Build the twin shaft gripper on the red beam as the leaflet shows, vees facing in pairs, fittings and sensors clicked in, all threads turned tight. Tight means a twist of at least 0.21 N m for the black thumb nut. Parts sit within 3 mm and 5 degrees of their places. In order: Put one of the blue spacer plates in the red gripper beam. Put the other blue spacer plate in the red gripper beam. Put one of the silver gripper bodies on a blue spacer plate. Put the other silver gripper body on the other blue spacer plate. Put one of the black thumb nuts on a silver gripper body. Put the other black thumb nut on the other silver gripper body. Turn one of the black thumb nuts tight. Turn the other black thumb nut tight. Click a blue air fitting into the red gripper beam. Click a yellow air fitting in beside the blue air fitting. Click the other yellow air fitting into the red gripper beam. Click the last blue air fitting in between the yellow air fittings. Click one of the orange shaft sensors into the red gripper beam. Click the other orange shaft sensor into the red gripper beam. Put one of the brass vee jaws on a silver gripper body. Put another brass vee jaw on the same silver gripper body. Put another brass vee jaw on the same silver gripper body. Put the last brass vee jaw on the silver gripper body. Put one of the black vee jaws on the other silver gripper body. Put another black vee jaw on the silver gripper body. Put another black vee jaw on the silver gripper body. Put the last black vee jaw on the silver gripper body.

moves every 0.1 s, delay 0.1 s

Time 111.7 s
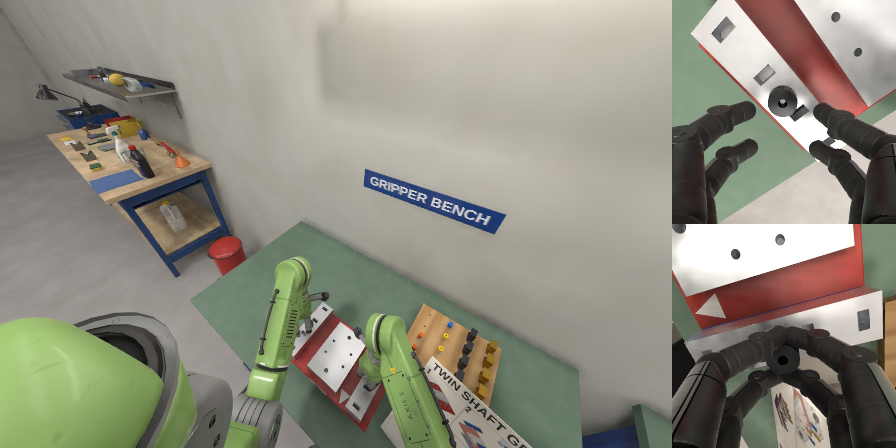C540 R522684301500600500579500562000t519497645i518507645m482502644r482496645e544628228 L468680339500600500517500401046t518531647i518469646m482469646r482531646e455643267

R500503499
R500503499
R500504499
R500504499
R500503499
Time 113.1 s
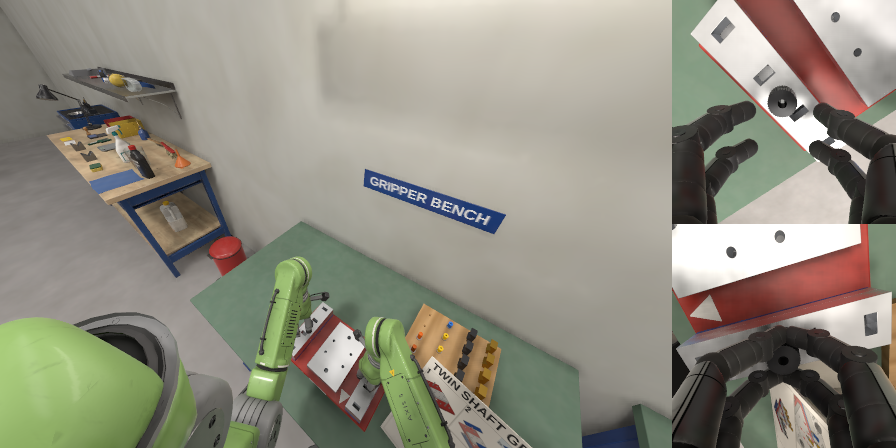C540 R522687302500600500586500550000t519497645i518507645m482503644r482496645e544629228 L468681339500600500517500401046t518531647i518469646m482469646r482531646e455644267

R500500499500556500500t499526483i500464475m500466475r500536473 L500514500t500488500i500511500m500511500r500489500e499503498
R500500499500557500500t499526482i500463473m500466474r500536471 L500512500t500488500i500511500m500511500r500489500
R500499499500557500500r500537471 L500509499i500511500m500511500r500489500
R500499500500557500500 L500505499t500498500i500504500m500504500r500496500
R500499500500557500500 L500503499t500501499i500499500m500504500r500496500
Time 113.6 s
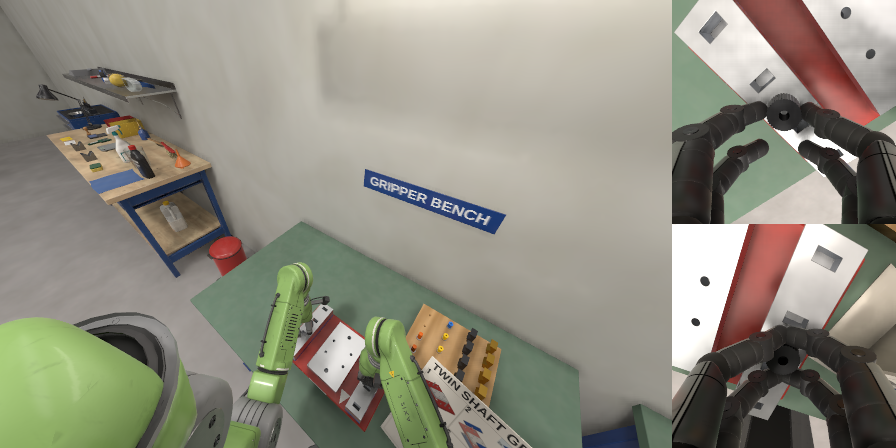C540 R522687302500600500586500449000t520497645i518507645m482502644r482496645e544634228 L469687339500600500517500401024t518520647i518480647m482482646r482518646e455645267

R500499500500557500500 L500502499500501500500t500492497i500509497m500507497r500493497
R501499500500557500500 Lt500480492i500525489m500523489r500477489
R501499500500557500500 L500499500500503500500t500471486i500539478m500535479r500465479
R501499500500557500500 L500499503500523500500t500469483i500542474m500532479r500468479
R501499499500556500500i500465474 L500499506500545500500t500470484i500541476m500525484r500475484
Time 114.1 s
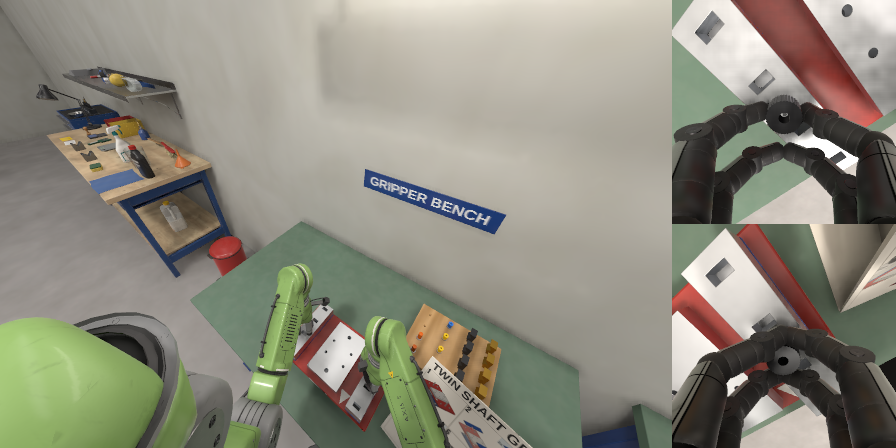C540 R522687302500600500507500400000t520498644i518506644m482502644r482496645e544638229 L469687340500600500510500400021t519518646i518481646m482495641r482505641e455645267

R501499499500556500500 L502499507501555500500t500471485i500539478m500523486r500477486
R501499499500557500500i500464474 L504499507501556500500t500473486i500538479m500522487r500478487
R501499499500557500500t498524484 L506498506501556500500t500473487i500537480m500521488r500479488
R501499499500557500500 L507499505500557500500t500474488i500536481
R501499499500557500500 L508499503500557500500
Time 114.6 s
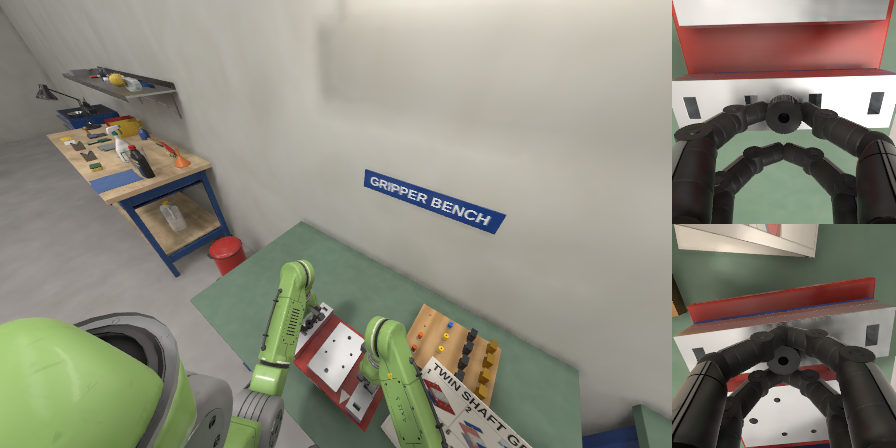C540 R522687302500600500411500455000t520498644i518506644m482502644r482496645e544642229 L471687344500600500414500449020t519518646i518481646m482495641r482505641e456642270

R501499499500557500500m500466474 L509498501500557500500t499475488m500520488r500480488
R501499499500557500500 L509499499501556500500i500535482m500519489r500481489
R501499498500557500500t498524483 L509499497501557500500t500476489i500534483m500518490r500482490
R501499498500557500500 L508499496500557500500i500533483
R501499498500557500500 L508499494500557500500
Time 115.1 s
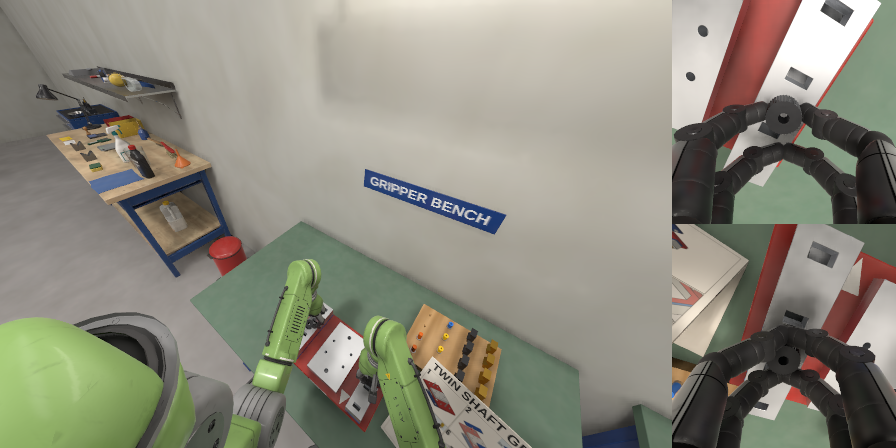C540 R522687301500600500412500547000t520499644i518506645m482502644r482496645e544645230 L475687344500600500409500541020t518518646i518481646m482495641r482505641e457639270

R501499498500557500500 L506499492500557500500e500491495
R500499499500557500500 L505499491500557500500t499477490i500532484m500517491r500483491e499490494
R500499499500557500500 L503499490500557500500
R500499498500557500500i500463473 L501498490500557500500t500478490
R500499499500557500500 L499499490500557500500i500531485m500516491r500484491
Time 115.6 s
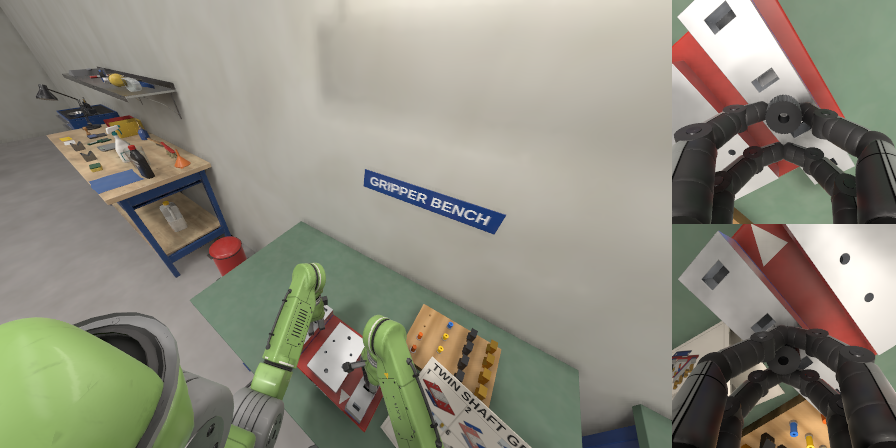C540 R522687301500600500499500600000t520499644i518507645m482502644r482496645e543648231 L477687340500600500492500600021t518518646i518481646m482495642r482505641e456635266

R500499499500553500500 L497499490500556500500m500516492r500484492
R500498498501533500500 L495498491500556500500
R500499499501512500500 L494499492500557500500t499478491i500530486m500515492r500485492
R500499499 L492499494500557500500
L491499495500557500500t499479491i501529486m500514492r500486492
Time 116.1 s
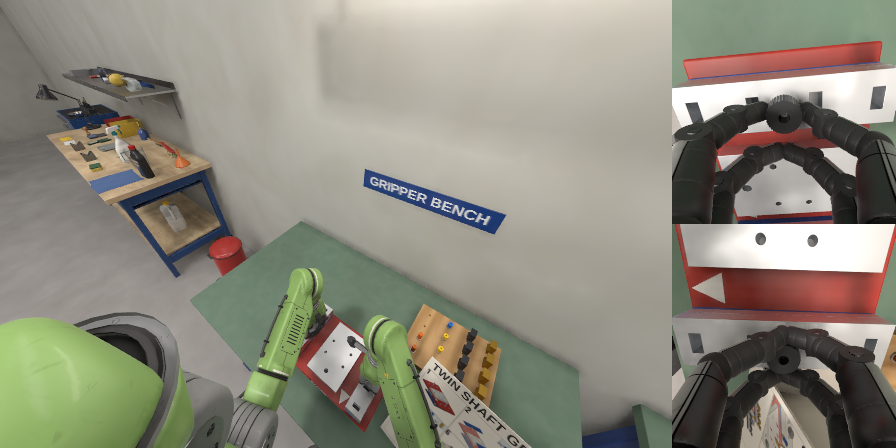C540 R522687301500600500558500582000t520499644i518507645m482502644r482496645e543649231 L475687336500600500589500545021t518518647i518481646m482495642r482505642e455631262

L491499497500557501500t500480491i501528487m500513493r500487493
Ri500462472 L491499499500556501500t500480492i501527488m500512494r500488494
L491499501500556500500i500526489
L492499502500553500500t500481492m500511494r500489494
Rr500538470 L495499501500533500500i500525489e500499501
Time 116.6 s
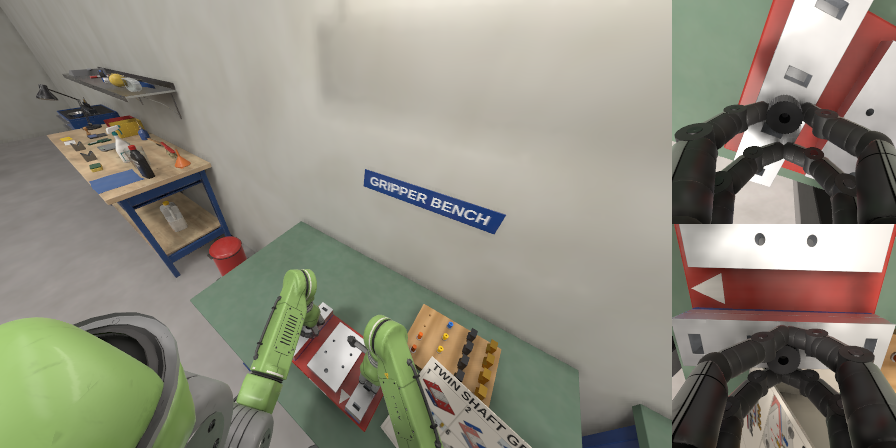C540 R522687302500600500557500582000t520499644i518507645m482502644r482496646e543649232 L470687336500600500584500446021t518518647i518481646m482495642r482505642e454627261

L498499500501512500500m500510495r500490495
hold
hold
Rt498524484i500462472m500467475r500537471 L500499499500500500500t500486495i500519493m500508497r500492497
R500499499500497500500t499514491i500473482m500478485r500526482 Lt500495499i500507498m500503499r500497499
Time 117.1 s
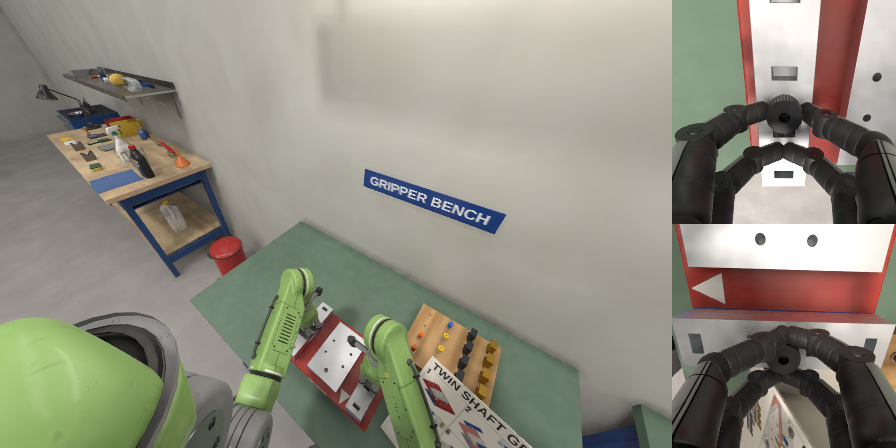C540 R522687302500600500557500582000t520499644i518508646m482502644r482496646e543649232 L470687336500600500578500437021t518518647i518481646m482494642r482506642e454628261

R500500499500477500500t499493500i500497496m500502498r500501496 Lt500501500i500499500m500499500r500501500
R500501499500455500500t499478503i500516501m500521503r500482501 Lt500501500i500499500
R500500499500445500500t499477503i500519502m500524503r500480501 L500499499t500502500i500498500m500498500r500502500
R500499498500443500500t499476503i500522503m500526504r500477503 L500499499500497500500t500502500i500498500m500498500r500502500
R501500499500444500500t499489501i500512502m500514502r500488501 L503499497500477500500t500505500i500495500m500492501r500508501
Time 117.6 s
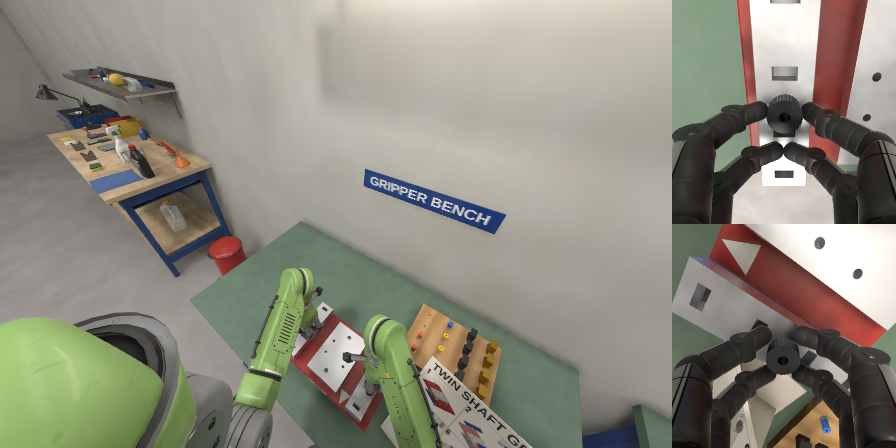C540 R523687302500600500474500596034t519474646i518524646m482524646r482476646e543647231 L470687336500600500581500442028t518522647i518478647m482492643r482508643e454628261

R501500500500444500500t499497500i500504500m500504500r500496500 L506499496500455500500t500505499m500487502r500513502
R501500502500443500500t500502500i500499500m500499500 L509500497500445500500t500503499i500497500m500487503r500513503
R502500503500443500500r500501500 L509500499500443500500m500490503r500510503
R500499504500443500500 L509499500500443500500t500499500m500494502r500506502
R498499504500443500500 L508499501500443500500m500496501r500504501
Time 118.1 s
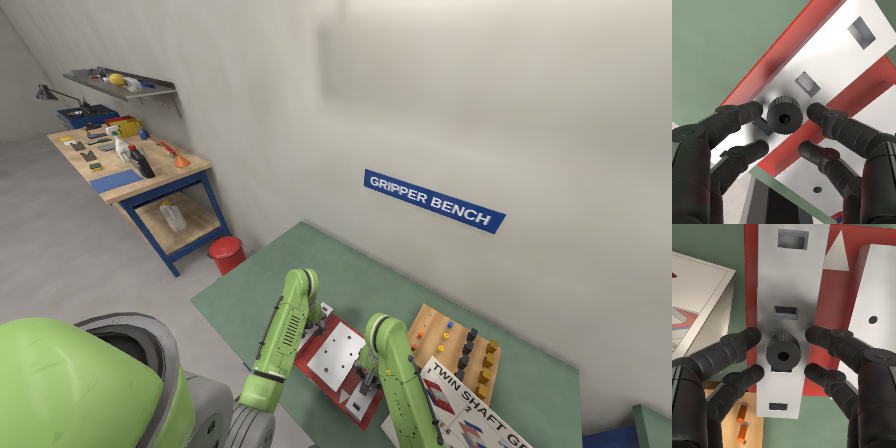C540 R523687304500600500403500523035t519475646i518525647m482525646r482474646e543645232 L475687336500600500592500540035t518525646i518475647m482477646r482523646e455632262

R496499503501444500500r500501500e499490502 L507499503500444500500e501506503
R494500502501443500500 L506499505500443500500e503508508
R492500500500443500500 L505499506500443500500e503509510
R492500499500444500500e499498502 L503500507500443500500e503507510
R494499496501444500500 L501499508500444500500
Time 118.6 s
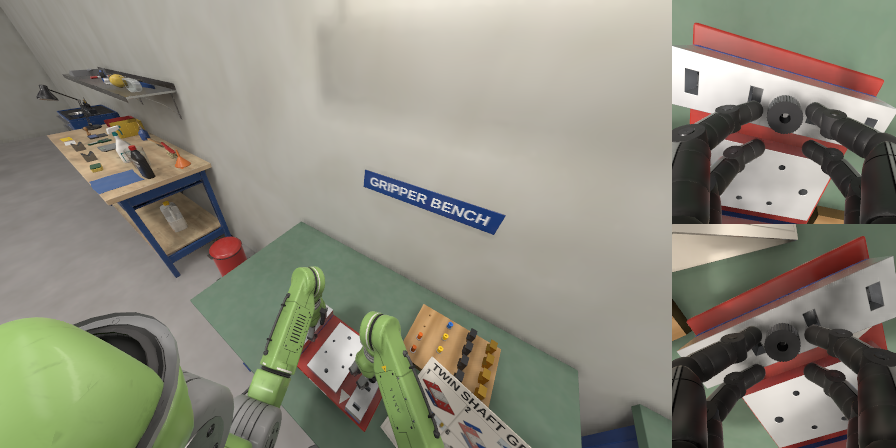C540 R520688305500600500425500434034t519475646i518525647m482525646r482475646e543642233 L477688339500600500520500598034t518525647i518475647m482475646r482525646e456636266

R495499493501444500500 L500499507500444500500
R497499491500443500500 L498499507500443500500
R499499490500443500500 L496500506500443500500
R501500490500444500500 L495499505500444500500
R502500490500444500500 L494499504500444500500
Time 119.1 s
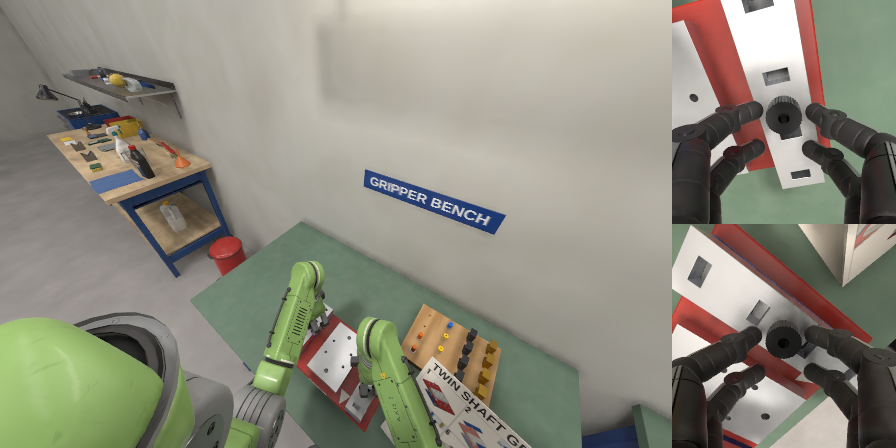C540 R518688300500600500532500405034t519475646i518525647m482525646r482475646e544639229 L475687343500600500417500556034t518525647i518475647m482475646r482525646e457639270

R504500491500443500500 L492499503500443500500
R505499492500443500500 L491499501500443500500
R507499494500443500500 L492499499500443500500
R508500496500444500500 L492500497500444501500
R508500497500444500500 L492500496500444500500
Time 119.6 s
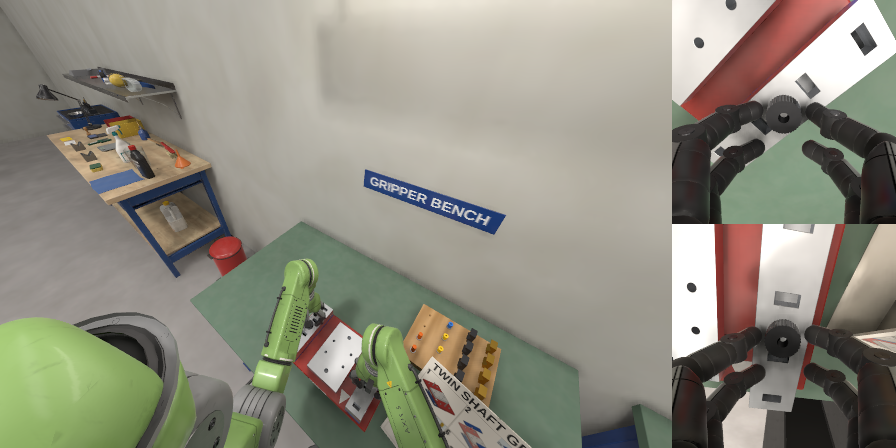C540 R522688297500600500598500482034t519475646i518525647m482525646r482475646e545635225 L471687344500600500411500455034t518525647i518475647m482475646r482525646e456643271

R509500498500443500500e502485496 L493500494500443500500e499505498
R509499500500443500500 L494499493500443500500
R508499502500447500500 L496499492500444500500
R504500501500467500500 L498500490500443500500
R501499500500488500500 L499499491500443500500
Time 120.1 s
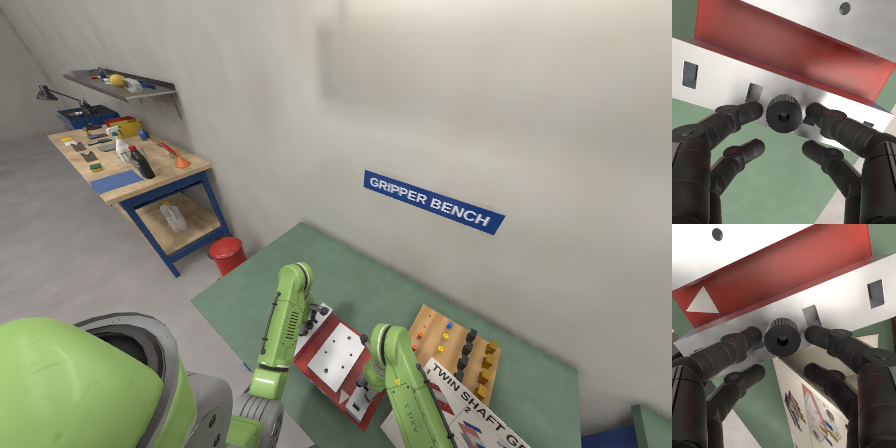C540 R525688298500600499580500560034t519475646i518525647m482525646r482475646e546630224 L469688340500600500486500401034t518525647i518475647m482475646r482525646e455646267

L501499491500443500500
L503499491500447500500
L502500494500467500500
L501500497500488500500
L500499499
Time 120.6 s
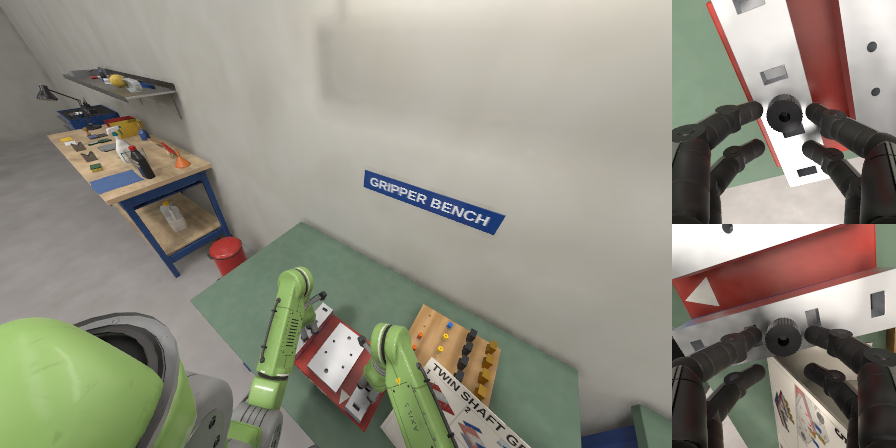C540 R525688298500600499579500561034t519475646i518525647m482525646r482475646e546630224 L469688337500600500556500417034t518525647i518475647m482475646r482525646e455648265

hold
R500500499t500502500i500497500m500498500r500502500 Lt500497500i500503500m500502500r500498500
Rt500508500i500492500m500492500r500508500 L500500499t500492500i500505500m500508500r500492500
R500500499501501500500t500503499i500496499m500496499r500504499 L500500499500501500500t500495500i500505500m500510500r500490500
Rt500513496i500482494m500482494r500518494 Lt500495500i500505500m500505500r500495500
